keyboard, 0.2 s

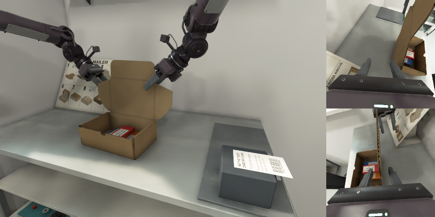R -45 139 648, -69 68 25, 41 8 91, 45. L -249 177 795, 70 70 -18, -17 -8 -98, 55. Base. Camera 1123, 0 33 94, 100 0 0

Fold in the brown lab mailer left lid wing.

R> x34
